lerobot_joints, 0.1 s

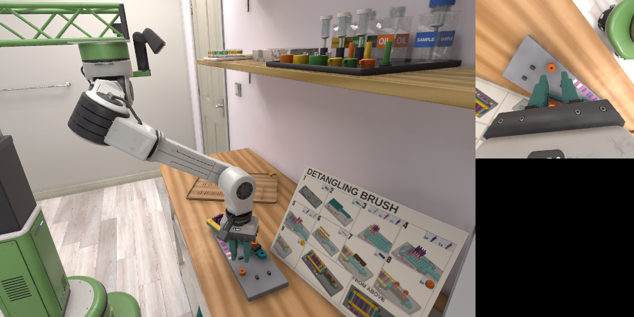R joints 96 93 -125 104 83 -55 -46, 604 -432 75, 0 0 -100, -82 57 0, 27. Torso joints 535. Base. Camera 412 -997 620, 30 87 -38, 94 -34 -4
{"j1.pos": 95.7, "j2.pos": 92.5, "j3.pos": -125.3, "j4.pos": 103.5, "j5.pos": 83.5, "j6.pos": -55.2, "j7.pos": -46.0, "grip.pos": 29, "t1.pos": 535.2, "forward.pos": 0.0, "left.pos": 0.0, "turn_left.pos": 0.0}

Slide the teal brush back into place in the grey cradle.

{"j1.pos": 95.2, "j2.pos": 94.1, "j3.pos": -126.2, "j4.pos": 108.6, "j5.pos": 81.4, "j6.pos": -54.6, "j7.pos": -49.0, "grip.pos": 71, "t1.pos": 537.9, "forward.pos": 0.2, "left.pos": -0.1, "turn_left.pos": 0.0}
